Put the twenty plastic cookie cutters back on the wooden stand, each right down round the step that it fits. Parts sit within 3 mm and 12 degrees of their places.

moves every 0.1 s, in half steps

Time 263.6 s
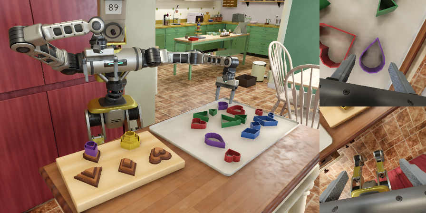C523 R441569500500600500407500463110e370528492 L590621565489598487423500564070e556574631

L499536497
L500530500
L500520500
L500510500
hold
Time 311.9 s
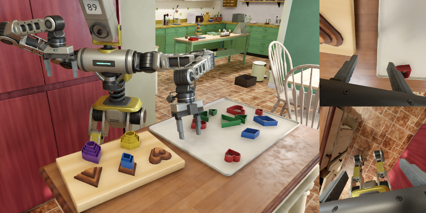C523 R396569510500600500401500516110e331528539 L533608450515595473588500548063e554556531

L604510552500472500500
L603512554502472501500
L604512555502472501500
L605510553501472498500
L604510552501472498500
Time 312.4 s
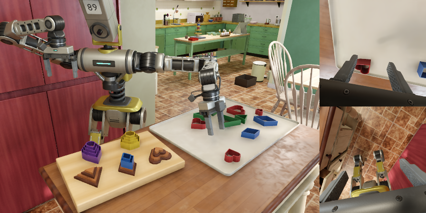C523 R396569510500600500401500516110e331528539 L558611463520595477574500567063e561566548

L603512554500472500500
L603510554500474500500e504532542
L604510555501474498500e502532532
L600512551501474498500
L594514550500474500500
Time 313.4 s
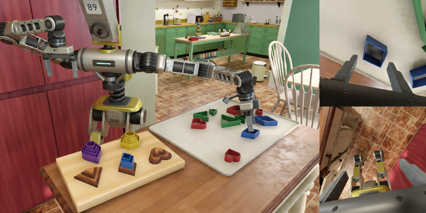C523 R396569510500600500401500516110e331528539 L602618486528595488541500591063e562575560

L502502501
hold
hold
L498510499499500497500
L498520499
L499530502
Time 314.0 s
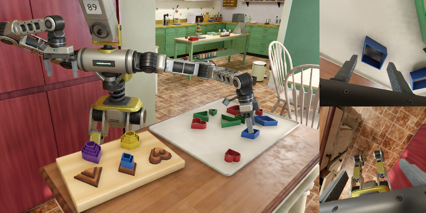C523 R396569510500600500401500516110e331528539 L603620487529595487541500591063e562575561

L500534500
L500530500
L500520500
L500510500
hold
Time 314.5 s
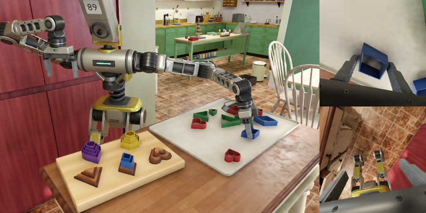C523 R396569510500600500401500516110e331528539 L603626487529595487541500591063e562575562

hold
L500500500500500500484
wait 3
L500500500500500500496
hold
hold
L500490500
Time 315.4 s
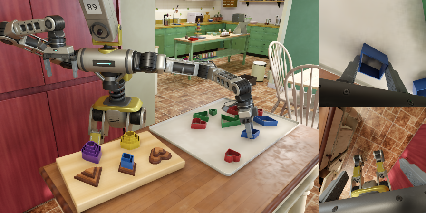C523 R396569510500600500401500516110e331528539 L603627487529595487541500591050e562575562

L498478499
L496460498e499504497
L487448494500502500500e499506493
L458450477500510500500e500496491
L426462460500520500500
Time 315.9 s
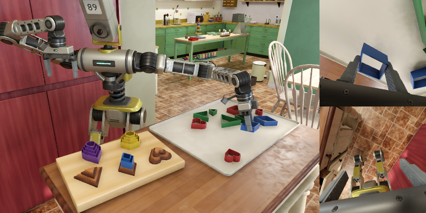C523 R396569510500600500401500516110e331528539 L599616485528595486544500590050e562575561

L405474449500526500500
L397482446500528500500
L396486448502528501500
L396486448501528503500
L396486445499528502500
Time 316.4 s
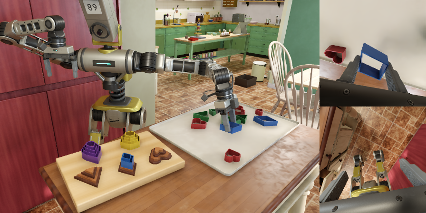C523 R396569510500600500401500516110e331528539 L572611471524595480565499576050e562569553

L396486445499528502500
L397486446500528500500
L397484446500526500500
L396484445499526502500e476456439
L396486445499528502500e471452437
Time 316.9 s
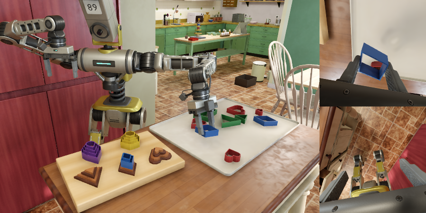C523 R396569510500600500401500516110e331528539 L547608458519595475580500560050e558559538

L397484446500528500500
L396486448500528500500
L397486446499528502500
L397486446499528502500
L397484446500528500500
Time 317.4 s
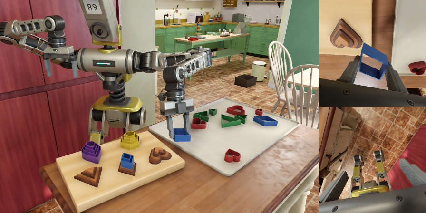C523 R396569510500600500401500516110e331528539 L517604442511595471594500535050e546550520

L397484446500528500500e434474435
L396486445500528500500e429478439
L397486446500528500500e424484441
L399488447499526502500e425492448
L405494452499524502500e425500453
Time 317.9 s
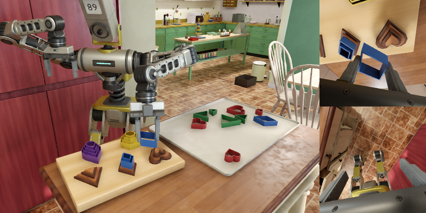C523 R396569510500600500401500516110e331528539 L489600427503595470599500510050e527545504

L420504459498522499500e432506461
L438512468498518499500
L461516479499510502500
L483516489499504502500
L495508496
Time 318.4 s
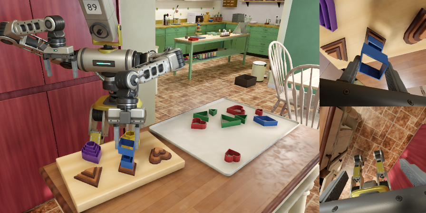C523 R396569510500600500401500516110e331528539 L475603420499595469600500497050e515547497

L500504500
hold
hold
hold
hold
L500510500
